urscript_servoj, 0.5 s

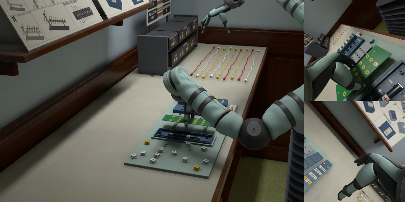R joints 127 71 -81 113 -123 98 -138, 517 -136 1095, 0 0 -100, 100 0 0, 81, tips 13 -10 103, 18 89 104, 3 90 105. L joints 56 39 -14 85 124 -121 -15, 552 182 852, 0 -2 -100, 5 100 -2, 48, tips 13 -9 104, 18 -70 105, 3 -70 105. Torso joints 162. Base. Camera 284 1442 1429, 28 -89 -37, -96 -30 -2
servoj([2.2213, 1.2314, -1.4114, 1.9759, -2.1511, 1.7139, -2.4056]) # right
rq_move(0) # right
set_thumb([0.013, -0.010, 0.103]) # right
set_index([0.018, 0.089, 0.104]) # right
set_middle([0.003, 0.090, 0.105]) # right
servoj([0.9805, 0.6747, -0.2405, 1.4810, 2.1683, -2.1103, -0.2578]) # left
rq_move(102) # left
set_thumb([0.013, -0.009, 0.104]) # left
set_index([0.018, -0.070, 0.105]) # left
set_middle([0.003, -0.070, 0.105]) # left
set_torso([0.162])
set_base([0.000, 0.000, 0.0000])

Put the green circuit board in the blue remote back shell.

servoj([2.2202, 1.2320, -1.4114, 1.9759, -2.1512, 1.7129, -2.4058]) # right
servoj([0.9578, 0.7736, -0.1742, 1.4083, 2.2905, -2.2026, -0.3209]) # left
rq_move(148) # left
set_thumb([0.013, -0.012, 0.104]) # left
set_index([0.018, -0.068, 0.105]) # left
set_middle([0.003, -0.069, 0.105]) # left
set_base([0.000, 0.000, -0.0001])
